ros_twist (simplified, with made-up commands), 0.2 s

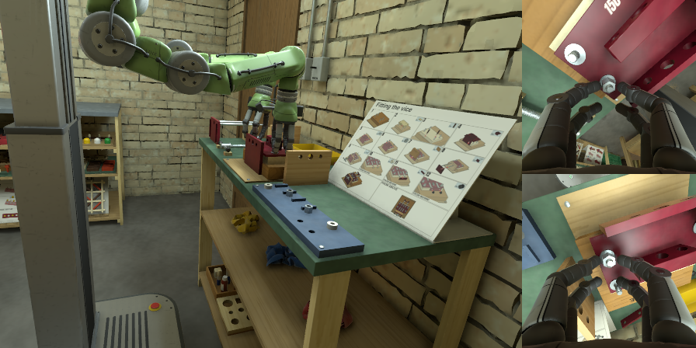R 519 -89 950, 5 16 -99, 26 95 16, 22, tips 18 -19 147, 18 20 147, -18 19 146, -18 -19 147. L 490 90 951, -19 -7 -98, -70 -69 18, 23, tips 18 19 147, 18 -20 147, -18 -18 146, -18 18 146. Base. Camera 92 -975 1153, 37 88 -29, 93 -36 8

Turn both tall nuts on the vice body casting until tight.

right_twist: {linear: {x: 0.005, y: 0.000, z: 0.002}, angular: {x: -0.01, y: 0.01, z: 0.03}}
right_gripper: {position: 0.022}
right_thumb: {thumb_x: 0.000, thumb_y: 0.000, thumb_z: 0.000}
right_index: {index_x: 0.000, index_y: 0.000, index_z: 0.000}
right_middle: {middle_x: 0.000, middle_y: 0.000, middle_z: 0.000}
right_ring: {ring_x: 0.000, ring_y: 0.000, ring_z: 0.000}
left_twist: {linear: {x: 0.001, y: 0.002, z: 0.002}, angular: {x: 0.01, y: 0.01, z: 0.03}}
left_gripper: {position: 0.022}
left_thumb: {thumb_x: 0.000, thumb_y: 0.000, thumb_z: 0.000}
left_index: {index_x: 0.000, index_y: 0.000, index_z: 0.000}
left_middle: {middle_x: 0.000, middle_y: 0.000, middle_z: 0.000}
left_ring: {ring_x: 0.000, ring_y: 0.000, ring_z: 0.000}
cmd_vel: {linear: {x: 0.000, y: 0.000}, angular: {z: 0.00}}
